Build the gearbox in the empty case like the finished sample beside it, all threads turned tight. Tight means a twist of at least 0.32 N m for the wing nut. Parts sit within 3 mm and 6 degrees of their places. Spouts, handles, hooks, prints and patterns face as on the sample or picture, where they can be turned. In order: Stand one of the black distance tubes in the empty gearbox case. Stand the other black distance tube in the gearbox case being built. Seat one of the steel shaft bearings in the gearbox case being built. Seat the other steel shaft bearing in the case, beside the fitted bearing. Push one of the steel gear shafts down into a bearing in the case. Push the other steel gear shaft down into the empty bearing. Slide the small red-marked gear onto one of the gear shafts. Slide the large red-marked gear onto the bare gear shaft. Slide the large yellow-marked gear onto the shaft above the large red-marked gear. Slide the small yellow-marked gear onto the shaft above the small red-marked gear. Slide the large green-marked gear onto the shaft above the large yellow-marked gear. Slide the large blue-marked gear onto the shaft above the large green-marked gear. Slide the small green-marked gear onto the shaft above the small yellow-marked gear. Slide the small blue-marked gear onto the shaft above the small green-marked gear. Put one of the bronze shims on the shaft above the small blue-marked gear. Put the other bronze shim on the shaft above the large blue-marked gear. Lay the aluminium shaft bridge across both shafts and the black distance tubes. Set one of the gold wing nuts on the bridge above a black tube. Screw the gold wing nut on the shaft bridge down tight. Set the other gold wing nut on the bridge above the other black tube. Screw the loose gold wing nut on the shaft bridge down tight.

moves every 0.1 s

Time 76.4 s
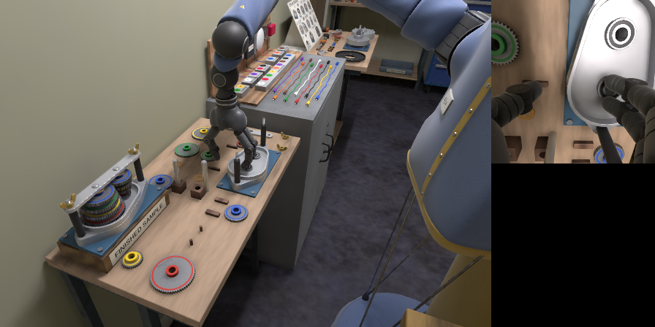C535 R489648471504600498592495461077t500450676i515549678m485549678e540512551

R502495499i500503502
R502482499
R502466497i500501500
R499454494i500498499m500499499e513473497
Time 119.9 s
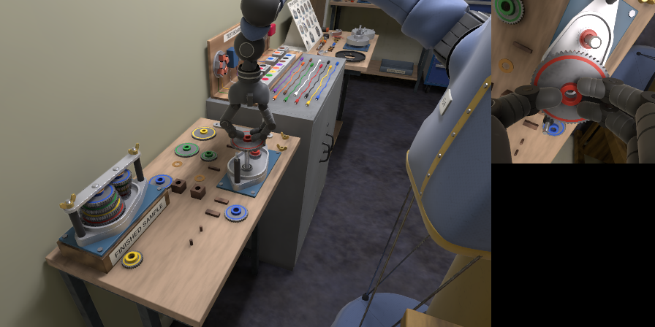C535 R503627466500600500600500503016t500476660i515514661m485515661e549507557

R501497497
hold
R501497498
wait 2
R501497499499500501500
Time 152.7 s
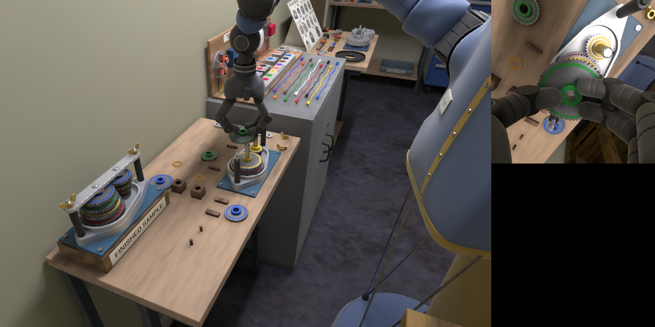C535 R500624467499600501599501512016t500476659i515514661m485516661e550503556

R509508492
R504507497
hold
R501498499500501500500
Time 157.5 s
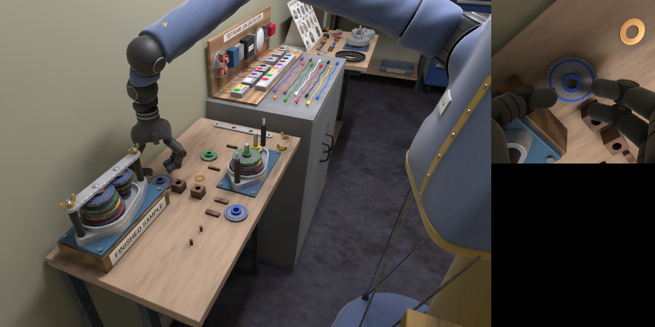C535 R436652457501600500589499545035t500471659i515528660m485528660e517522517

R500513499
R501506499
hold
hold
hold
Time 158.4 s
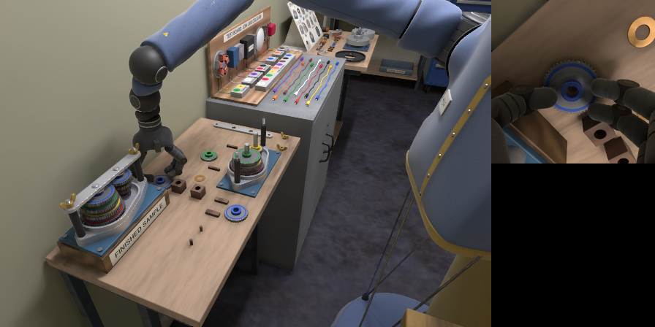C535 R436657457500600500589500545035t500471659i515528660m485528660e516527517

R501505498i500495500m500495500
R501502499t500505500i500495500m500495500
Rt500503500i500495500m500495500
Rt500497500i500495500m500495500
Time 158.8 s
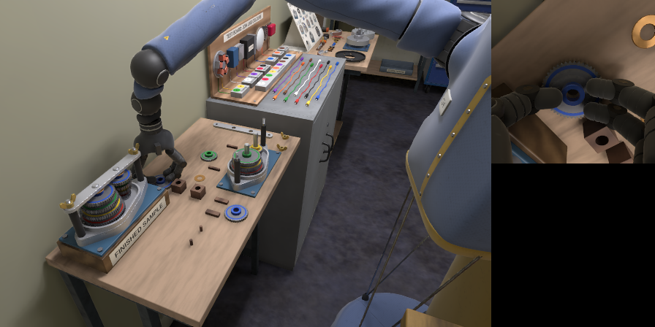C535 R436659457499600500589501545023t500477659i515523660m485523660e515528518

Ri500495500m500495500
Ri500495500m500495500
Ri500495500m500495500
Ri500499500m500495500
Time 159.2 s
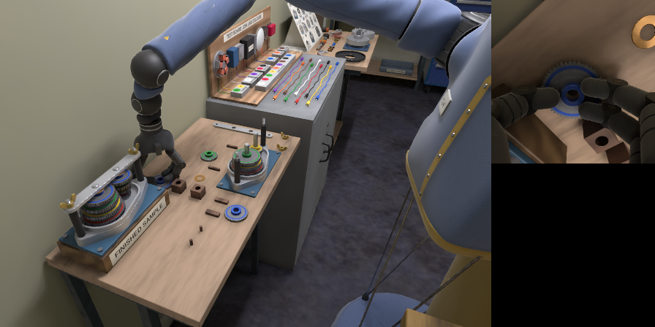C535 R436659457499600500589501545021t500473659i515517660m485517660e515528518

Ri500501500m500495500
Rm500495500
Rt500505499i500498499m500498499
Rt500510496i500493497m500496497
Rt500512496i500492497m500494496
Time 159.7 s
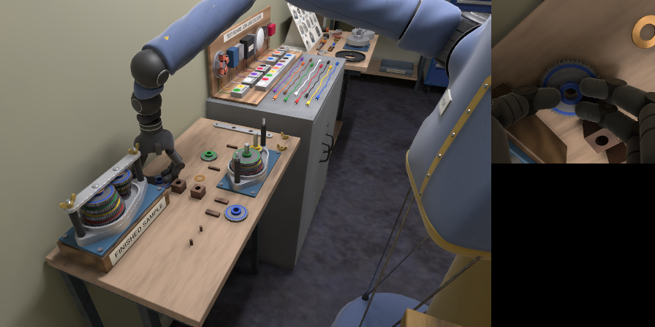C535 R436659457499600500589501545017t500476658i515516660m485514660e515528518

R501497499t500510495i500492496m500493495
R501495499t500512494i500490495m500491494
R501492499t500513493i500488494m500489493
R501487499t500515492i500487493m500488493
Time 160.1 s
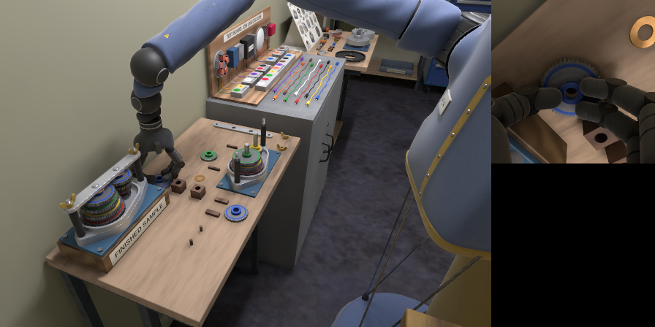C535 R436657457499600500589501545017t500476659i515516660m485514660e516527518

R501482499t500517491i500485492m500487492
R503476499t500519489i500484491m500485491
R512472500500502500500e507484505
R523470502500504500500e512481513
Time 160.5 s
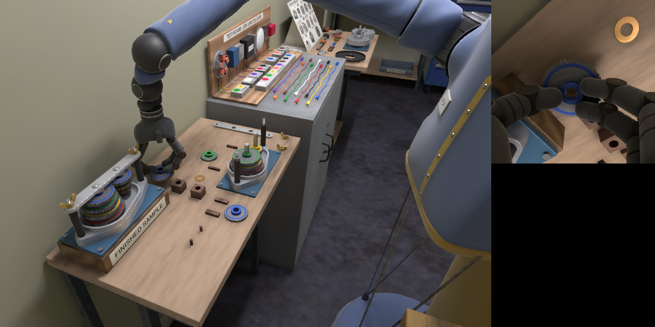C535 R438649457499600500590501544016t500476659i515517660m485514660e518521520

R535469504500505500500e517481523
R544470505500506499500e519483527
R549472505500507499500e521484529
R550475505500508499500e522486529
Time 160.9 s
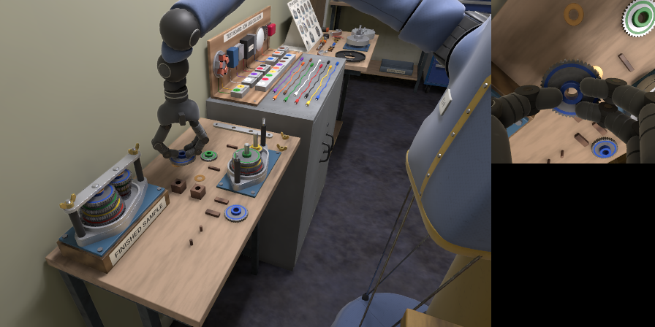C535 R458636460499600500594501535016t500476659i515517660m485514660e527512532

R551478505500508499500e522488528
R552479505500508499500e523489527
R553481505500508499500e523491527
R553482505500508499500e523492526
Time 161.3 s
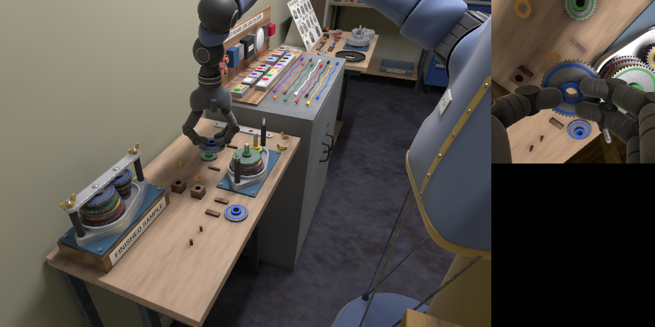C535 R479628463498600500597502524016t500476659i515517660m485514660e538506544

R552485505500508499500e522494524
R550489505500507499500e521496522
R543495504500506498500e516500518
R533499503500505498500e511503514
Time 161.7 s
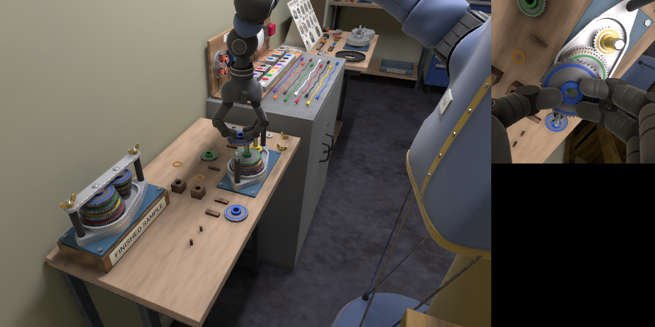C535 R499625465498600500599502514016t500476659i515517660m485514660e547504553

R519503501e504505507
R509505499500501499500
R503504498
hold
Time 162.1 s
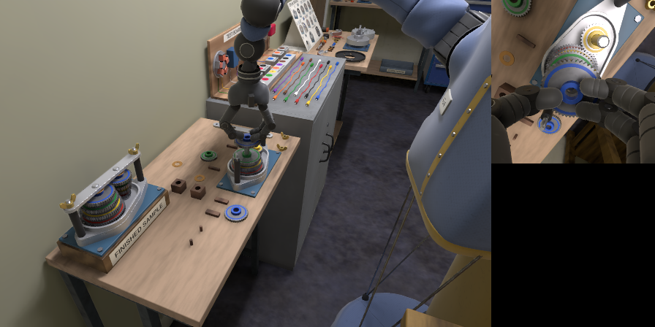C535 R502627465499600500599501512016t500476659i515517660m485514660e548505555

R501498499
hold
hold
R501498498501501501500
R501499498501501502500
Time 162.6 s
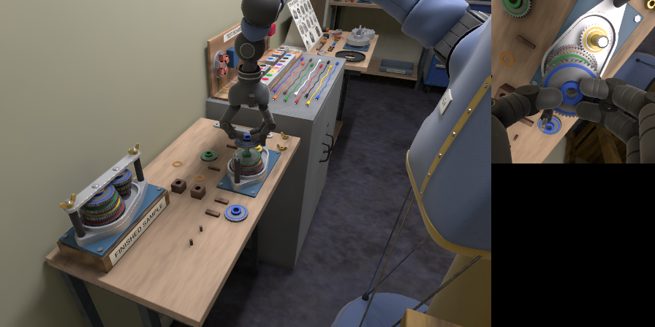C535 R502627465499600501599501511016t500476659i515517660m485514660e548505555

R500501498501500502500
R500504498501500502500
R501507498
R501510499
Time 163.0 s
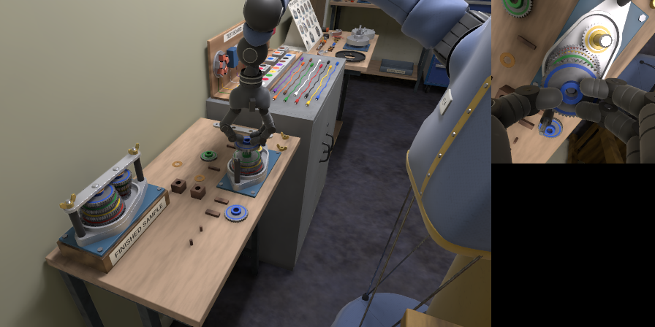C535 R502630465496600502599503511016t500476659i515517660m485514660e547506554

R501512500
R501514500
R501511500
R501507499t500514492i500487493m500489493
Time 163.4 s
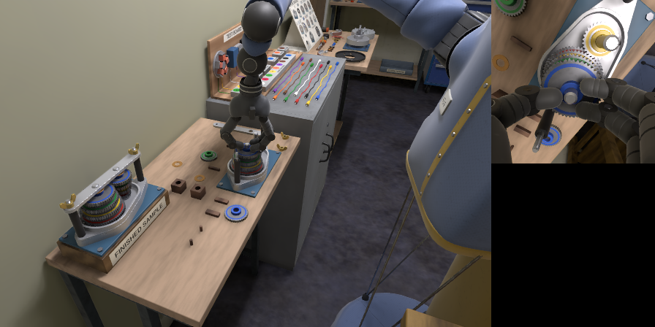C535 R502636465497600502599503511016t500476659i515517660m485514660e545510555

Rt500505498i500495498m500496498
R501498499t500499500i500501500m500501500
R501496499t500498500i500502500m500502500
Rt500496500i500504500m500504500
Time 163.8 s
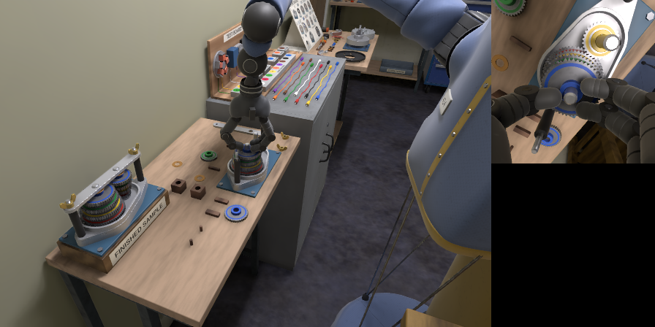C535 R502636465496600502599503511019t500475659i515518660m485515660e544511555

Rt500494500i500508500m500510500
Rt500497500i500507500m500510500
Rt500500499
hold
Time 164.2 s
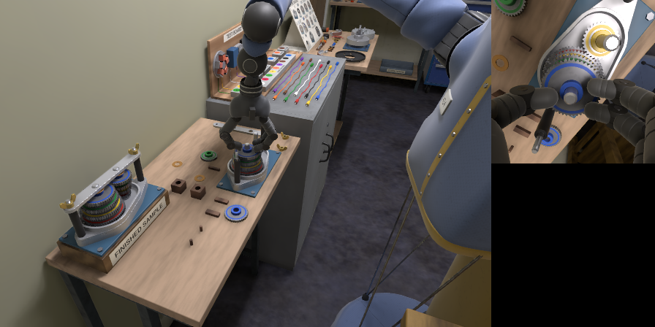C535 R502636465496600502599503511031t500472659i515525660m485525661e544511555

R501498499
R501494499e503496501
R501489499
R501481499
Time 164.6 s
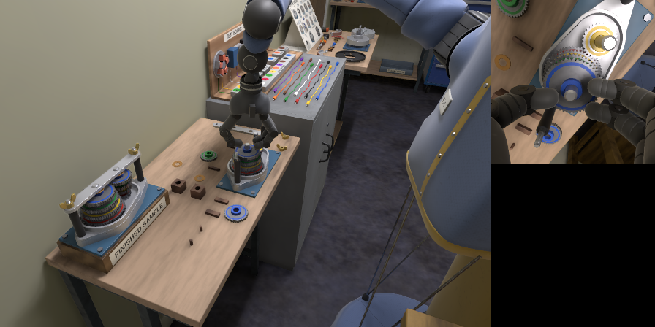C535 R502633465496600502599503511031t500472658i515525660m485525661e545508555

R499476500t500498501i500503500m500503500
R493478504
R487485510500501500500
R478495517500502499500e505502507
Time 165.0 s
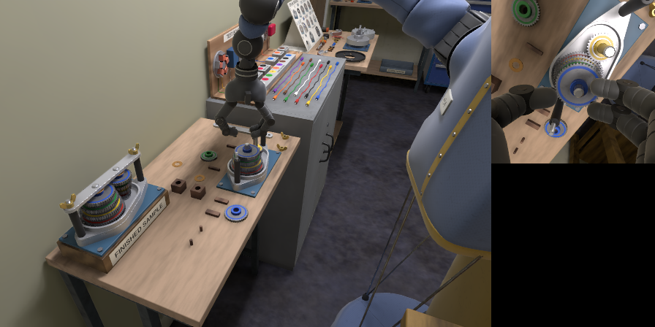C535 R498626469496600501599503510035t500471659i515528661m485528661e549505556

R471504523500502499500e502507507
R467513526500502499500e499514508
R466520528500503500500e496518507
R466525528500503500500e494520506
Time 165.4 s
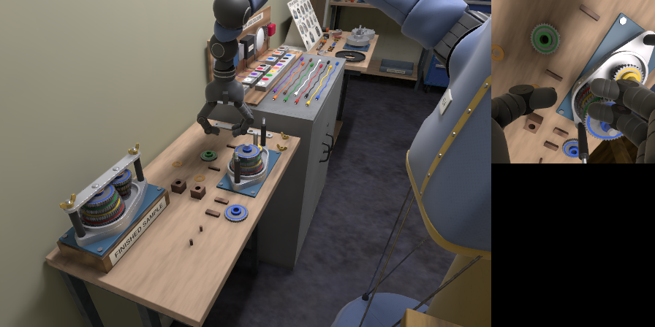C535 R484633481499600501600501507035t500471659i515528661m485528661e548509559

R468528526500502500500e492522504
R472532523500502500500e490524502
R476533520500502500500
R484531513
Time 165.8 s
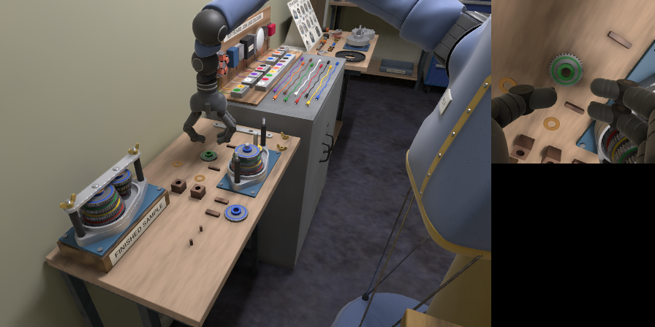C535 R472646490501600500600499504035t500470659i515528661m485528661e544518559

R490528508500501501500
R496519503
R499511500
R500504499
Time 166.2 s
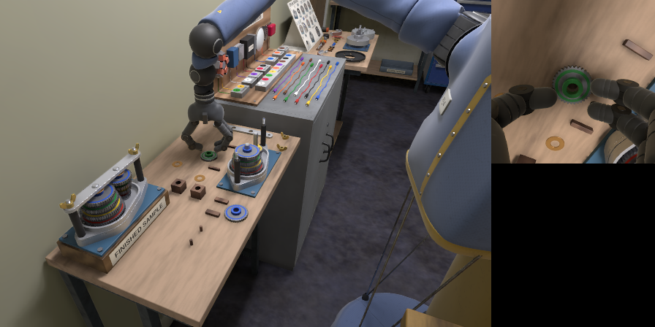C535 R470654492500600500600500503035t500470659i515528661m485528661e542524559

hold
hold
R501499499
R502502498
R502505498
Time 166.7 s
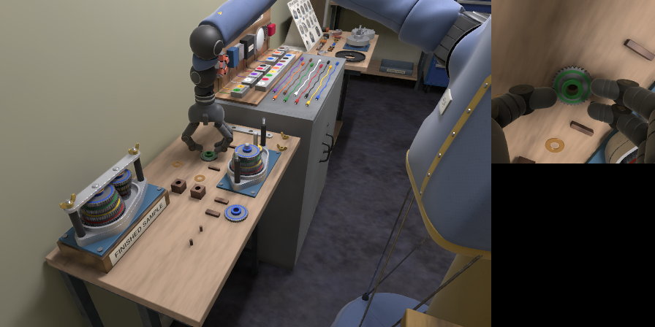C535 R470655492500600500600500503035t500470659i515528661m485528661e542525560

R502507499
R501507499t500506499i500495499m500495499
R501505499t500507499m500494499
R501502499i500495500
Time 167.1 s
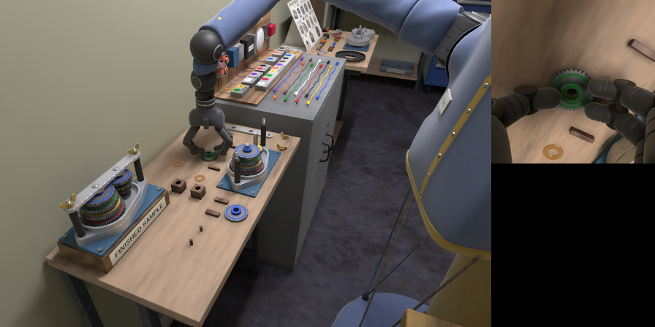C535 R470658492500600500600500503026t500476658i515524660m485524660e541527560

R501500499i500495500m500495500
Rt500496500i500495500m500495500
Ri500495500m500495500
Ri500495500m500495500
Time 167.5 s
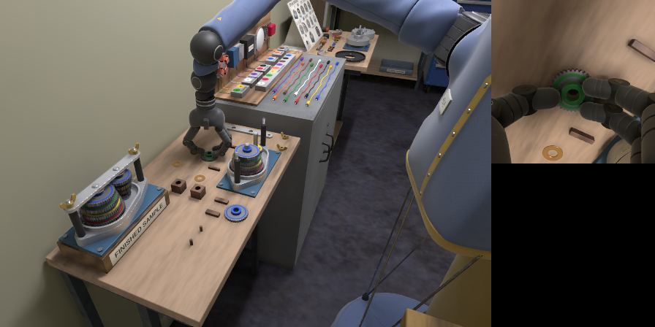C535 R470659492500600500600500503023t500473658i515518660m485518660e541527560

Ri500495500m500495500
Ri500495500m500495500
Ri500495500m500495500
Ri500495500m500495500
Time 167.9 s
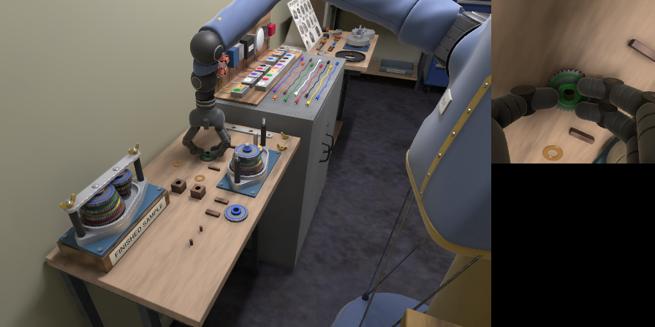C535 R470659492500600500600500503018t500472658i515513660m485513660e541527560

Ri500498500m500498500
Rt500507498i500498498m500498498
Rt500511497i500496497m500496497
R501497499t500513495i500493495m500493495
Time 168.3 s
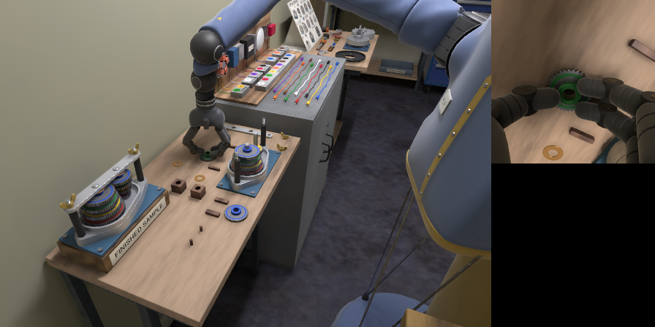C535 R470659492500600500600500503017t500474659i515514661m485513661e541527560

R501495499e499497497
R500491499t500512495i500490495m500490495
R501487498
R504481498
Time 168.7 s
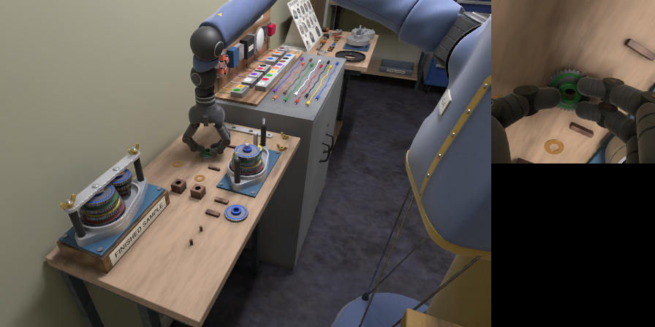C535 R470655492500600500600500503016t500475659i515514661m485513661e542525559

R507475498501500500500
R515466495
R523461492
R532459490e519478509
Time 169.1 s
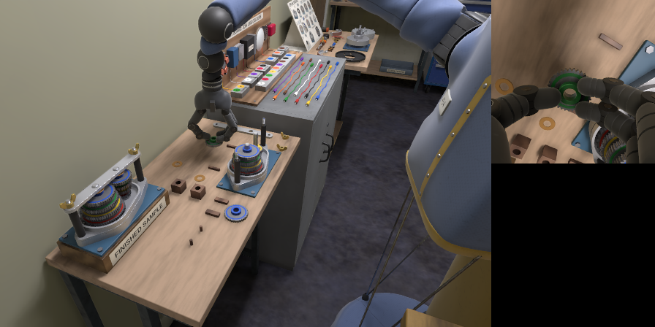C535 R477641490499600500600501503016t500475659i515514661m485513661e547518562

R538460488e521477509
R542463487e522480511
R544467487e521484511
R545473487e520486510
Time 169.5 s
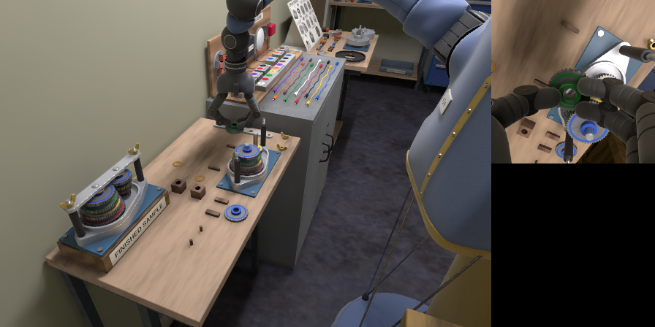C535 R493628486498600501600502503016t500475659i515514661m485513661e557508566

R544480487e517490509
R537491488e511496507
R527500491e506502506
R515507494e500507504
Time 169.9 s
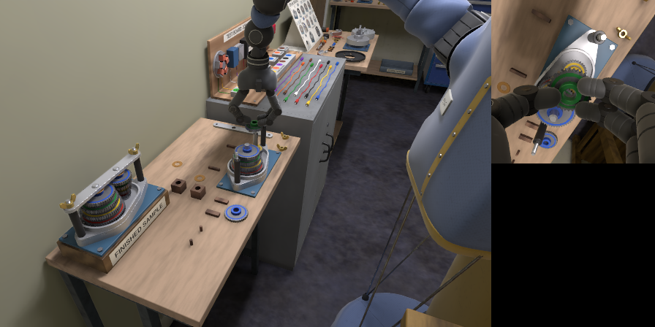C535 R509624481499600501600501503016t500475659i515514661m485513661e562505568

R506509497e498508503
R502506498e499505503
hold
hold
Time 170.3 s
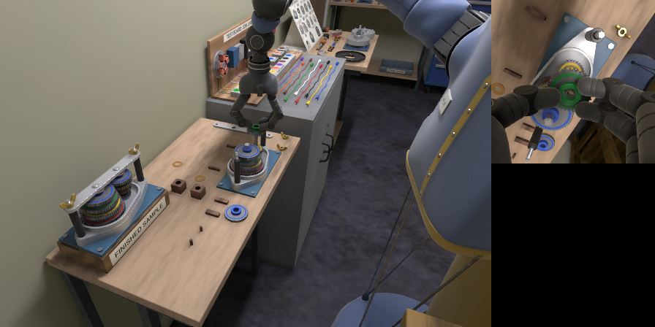C535 R510627481500600500600500503016t500475659i515514661m485513661e561507568

hold
R501499499499500501500
R500501499499500502500
R500504500
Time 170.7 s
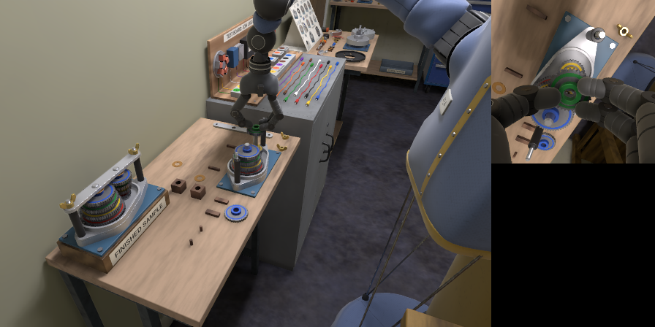C535 R510628481498600499600502503016t500475659i515514661m485513661e562508570

R500508499
R500514499
R501518499
R501519500
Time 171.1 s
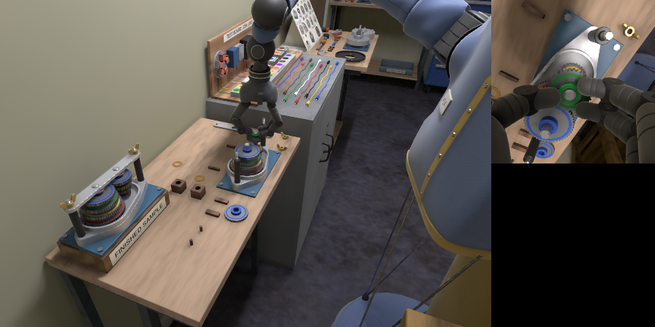C535 R509634481498600500600502503016t500475659i515514661m485513661e560512570

R501519500e496512503
R502515499
R501508499t500509496i500492496m500492496
Rt500503499i500497499m500497499
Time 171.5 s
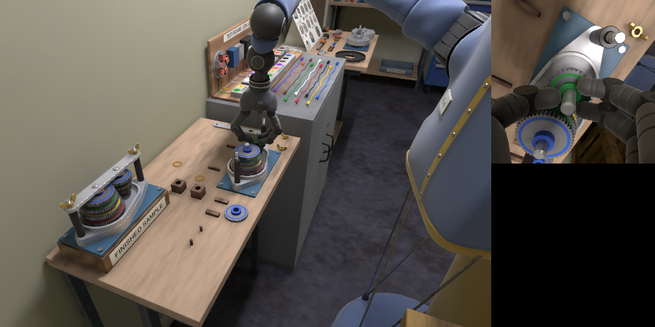C535 R509641482498600500600502503016t500475659i515514661m485513661e557515570

R501498499t500499500i500501500m500501500
Rt500498500i500503500m500503500
Rt500496500i500504500m500504500
Rt500493499i500511499m500512499
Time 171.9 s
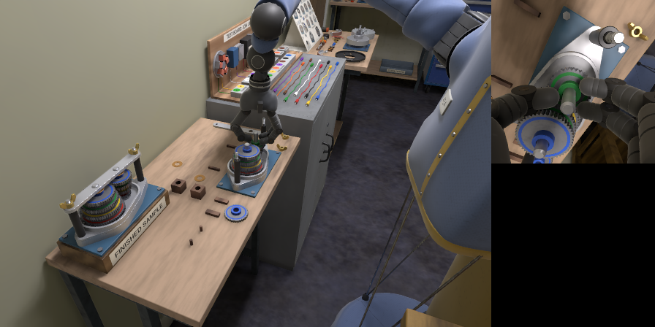C535 R509640482498600499600502503023t500472659i515517661m485517661e558515570

Rt500497499i500510499
Rt500502499
R501495499
R501490499i500501500
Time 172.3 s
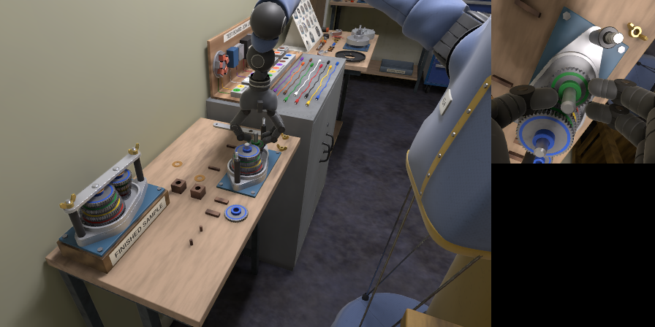C535 R509640482498600499600502503032t500472658i515526660m485526660e558515570

R501482498
R501473498
R500471496500501500500t500498500i500502500m500502500e509484500
R499475492500502500500
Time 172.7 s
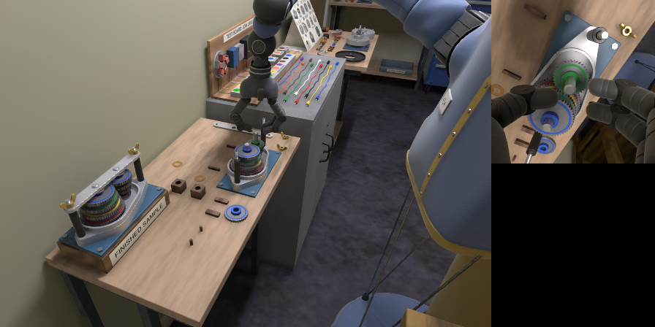C535 R509629481498600499600502502033t500471658i515527660m485527660e561510570

R495480481500504500500
R492484468500506500500
R489487457500509499500e473489469
R487490450500511499500e468490462
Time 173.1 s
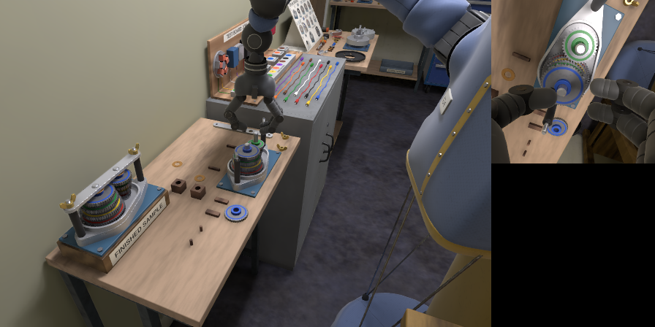C535 R505623467498600500600502492035t500470658i515528660m485528660e554504560

R487494446500511500500e465496458
R487499445500511500500e465500458
R487505447500511500500e465505458
R487510448499511500500e467509459
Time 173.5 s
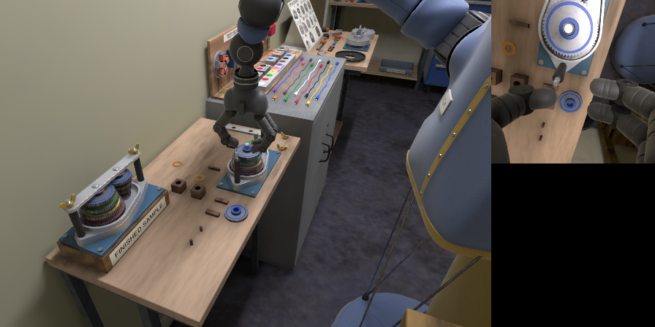C535 R499624444499600501597501475035t500470658i515528660m485528660e538502541

R488518450499510500500e467515460
R489526454499510500500e468521462
R491535461499508500500
R493543471499506500500
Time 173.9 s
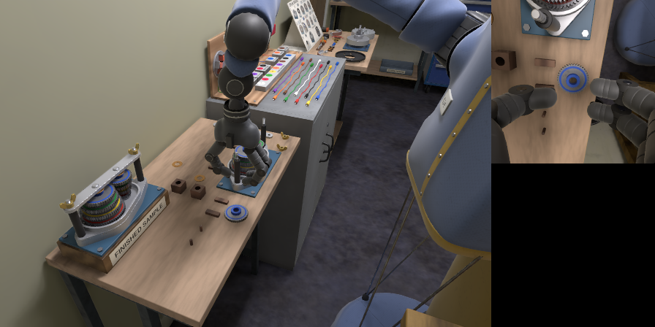C535 R494636426500600500593500462035t500470658i515528660m485528660e524510523

R496545483500504501500
R499541492e486528492
R501530497e492521498
R501519500e496514503
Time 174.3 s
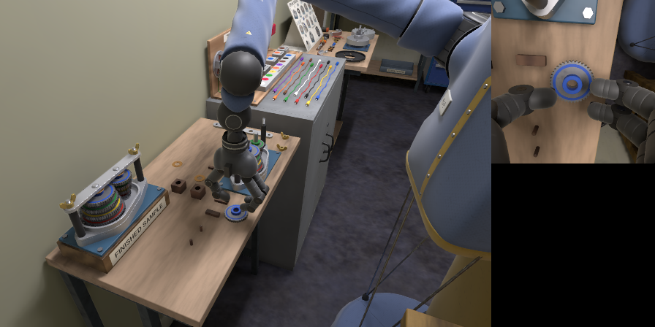C535 R493652423500600500592500460035t500470658i515528660m485528660e517521517

R500509500
hold
hold
R501500499
R502503499
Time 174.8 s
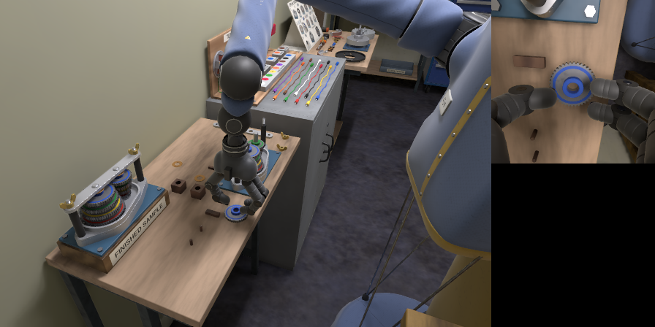C535 R493654423499600500592501460035t500470658i515528660m485528660e517523517

R502507499499499500500
R501509499
R501508500500500500500t500505501i500495500m500496500
R501505499t500506501m500495500
